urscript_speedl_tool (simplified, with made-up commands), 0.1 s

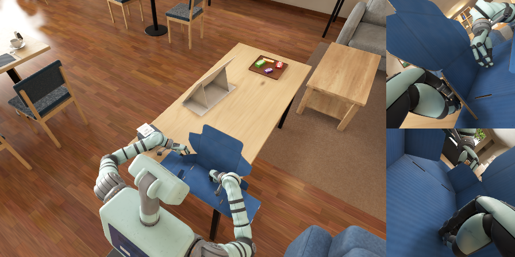R 97 1181 643, -9 98 15, -55 -17 82, 0, tips 10 34 100, 18 38 104, 3 40 104. L -44 1158 775, 46 83 -31, -88 47 -4, 0, tips 13 -39 103, 18 -47 106, 4 -39 104. Base. Camera 1195, 0 76 65, 100 1 0

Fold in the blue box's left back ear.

right: speedl(in_tool([0.000, 0.000, 0.000, 0.00, 0.00, 0.00]), a=5)
right: rq_move(255)
right: set_thumb([0.000, 0.000, 0.000])
right: set_index([0.000, 0.000, 0.000])
right: set_middle([0.000, 0.000, 0.000])
left: speedl(in_tool([0.110, -0.070, 0.032, 0.02, 0.01, -0.03]), a=5)
left: rq_move(255)
left: set_thumb([0.015, -0.102, -0.060])
left: set_index([-0.010, 0.072, -0.036])
left: set_middle([0.005, 0.031, -0.020])
set_base([0.000, 0.000, 0.00])
